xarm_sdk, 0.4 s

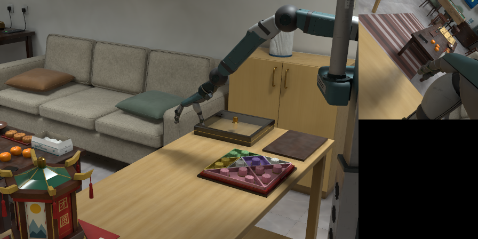R 259 679 137, 0 0 -100, 30 95 0, 96, tips 15 -12 123, 24 106 124, 6 106 125. Base. Camera -1688 527 834, 94 9 -33, 10 -99 1
arm.set_servo_cartesian([259.4, 678.8, 137.5, -179.9, 0.3, 162.7])
arm.set_gripper_position(850)
arm.move_thumb(15.0, -11.9, 123.0)
arm.move_index(23.8, 105.9, 124.1)
arm.move_middle(6.2, 106.0, 125.4)
base.move(0.0, 0.0, 0.0)

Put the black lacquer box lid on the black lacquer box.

arm.set_servo_cartesian([261.6, 677.7, 137.1, -180.0, 0.1, 162.7])
arm.move_thumb(15.0, -11.9, 123.3)
arm.move_index(23.9, 106.2, 124.0)
arm.move_middle(6.2, 106.3, 125.4)
base.move(0.0, 0.0, -10.8)
